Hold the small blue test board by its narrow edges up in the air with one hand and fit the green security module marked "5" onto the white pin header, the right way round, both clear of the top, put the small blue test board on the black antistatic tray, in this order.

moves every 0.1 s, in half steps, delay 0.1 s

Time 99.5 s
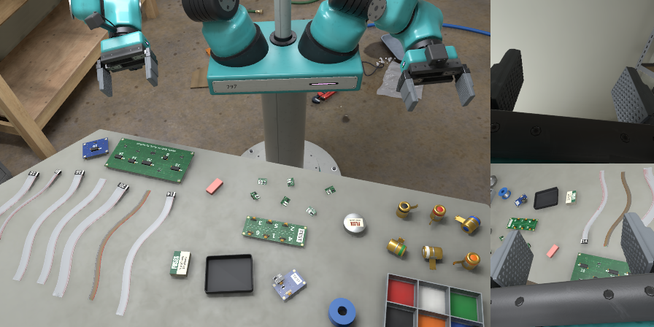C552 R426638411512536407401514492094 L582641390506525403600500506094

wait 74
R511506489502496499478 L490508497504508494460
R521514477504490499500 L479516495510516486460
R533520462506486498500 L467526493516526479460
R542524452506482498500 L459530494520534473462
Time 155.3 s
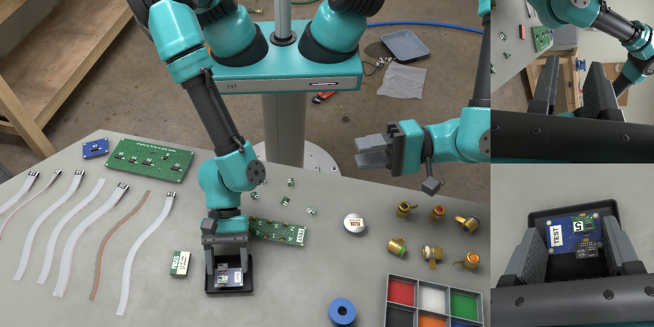C552 R473698333503557418400500497059 L541653371400506493492404528028

hold
hold
hold
hold
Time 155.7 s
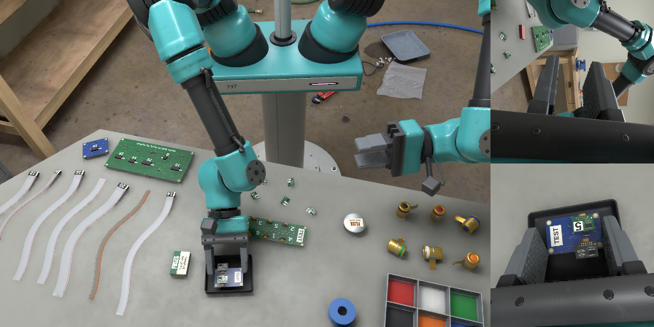C552 R473698333503557418400500497059 L541653371400506493492404528028

hold
hold
hold
hold
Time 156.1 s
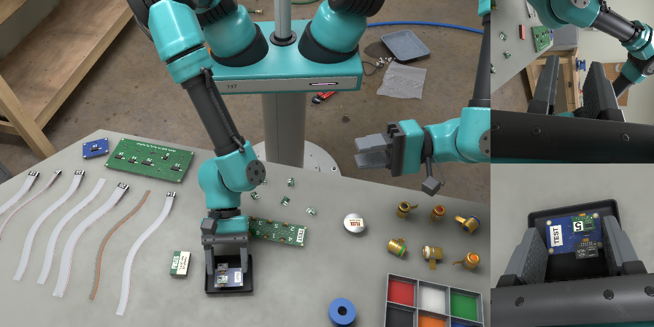C552 R473698333503557418400500497059 L541653371400506493492404528028

R500502500
R500504500
hold
hold
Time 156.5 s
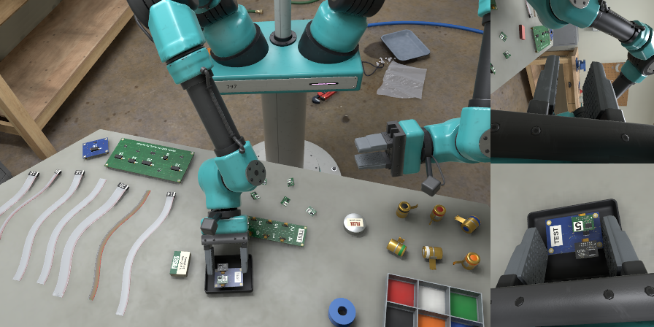C552 R473699333502557418400500497059 L541653371400506493492404528028

hold
hold
hold
R500504500500500500510
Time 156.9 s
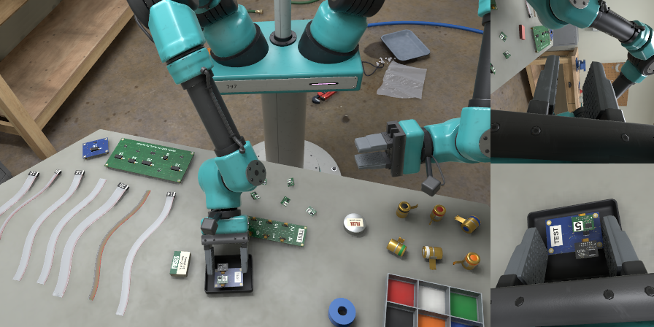C552 R473699333502557418400500497059 L541653371400506493492404528028

R500504500500500500507
hold
hold
R500496500
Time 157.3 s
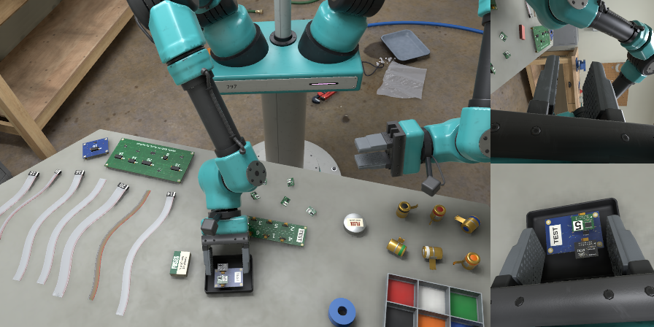C552 R473699333502557418400500497066 L541653371400506493492404528028

R500486500
R501472502
R500450506
R499432515500500500514
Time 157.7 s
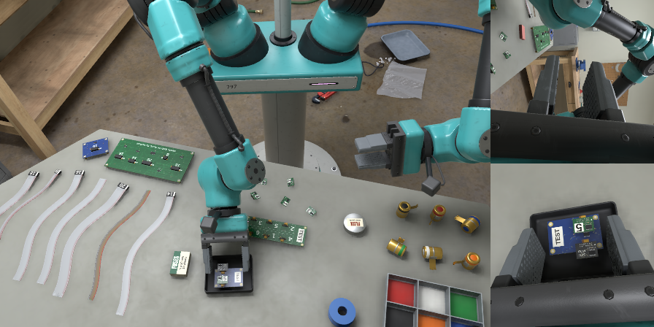C552 R473695333502557418400500497066 L541653371400506493492404528028

R500424528
R498426535502500499500
R499442532
R499462526
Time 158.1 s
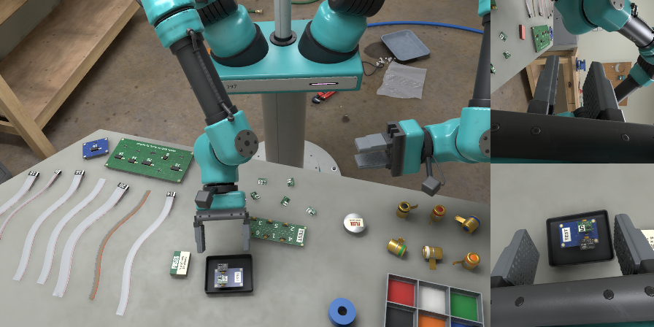C552 R473679339502557418400500497080 L541653371400506493492404528028

R499482515
hold
hold
hold
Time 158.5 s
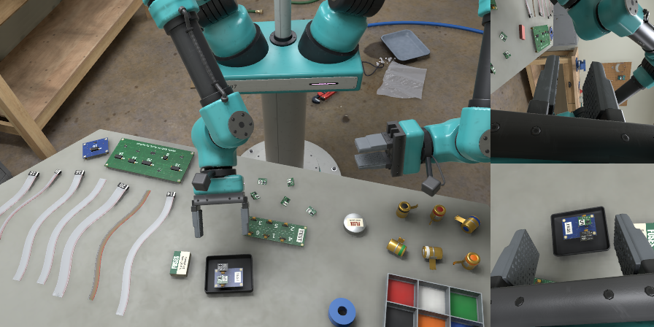C552 R473675342503558418400500497080 L541653371400506493492404528028

hold
hold
hold
hold
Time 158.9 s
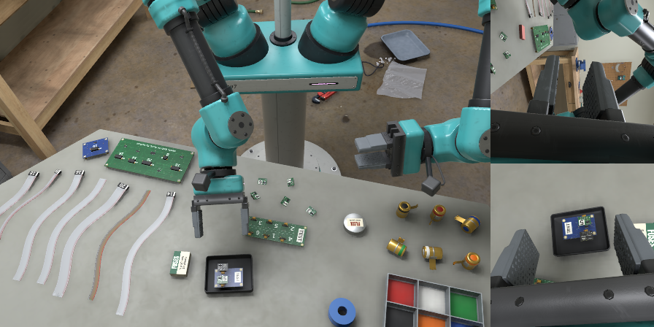C552 R473675342503558418400500497080 L541653371400506493492404528028

hold
hold
hold
hold
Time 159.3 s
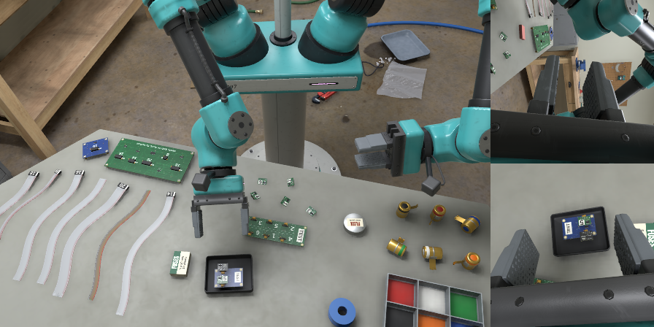C552 R473675342503558418400500497080 L541653371400506493492404528028

hold
hold
hold
hold
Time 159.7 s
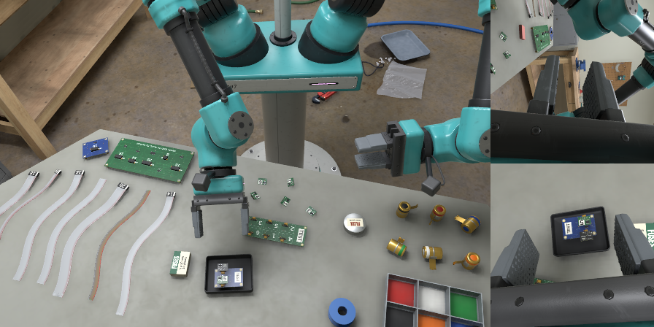C552 R473675342503558418400500497080 L541653371400506493492404528028

hold
hold
hold
hold
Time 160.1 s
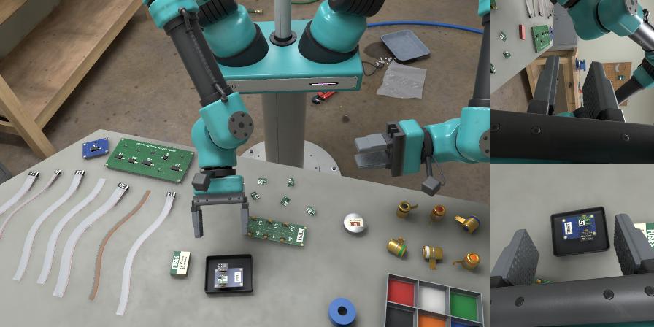C552 R473675342503558418400500497080 L541653371400506493492404528028

hold
hold
hold
hold
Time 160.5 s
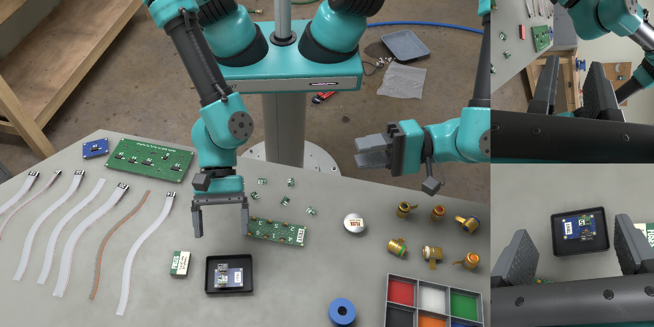C552 R473675342503558418400500497080 L541653371400506493492404528028

hold
hold
hold
hold
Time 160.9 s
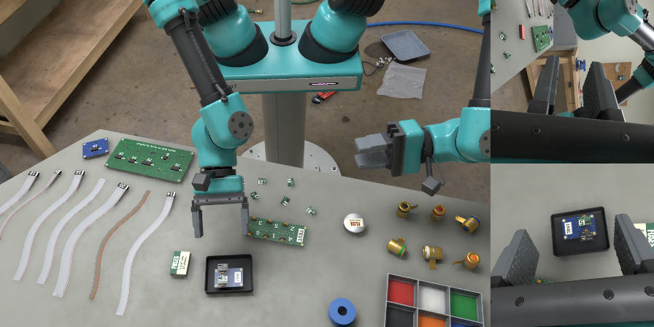C552 R473675342503558418400500497080 L541653371400506493492404528028

hold
hold
hold
hold
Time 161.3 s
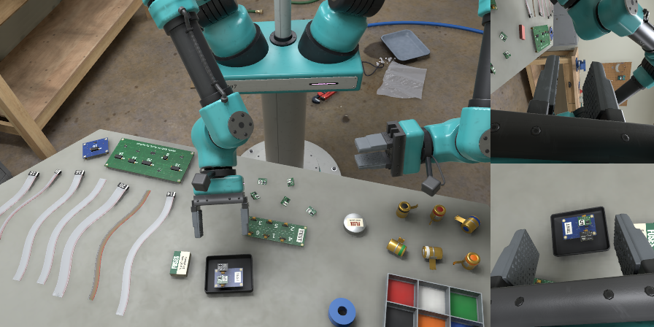C552 R473675342503558418400500497080 L541653371400506493492404528028

done
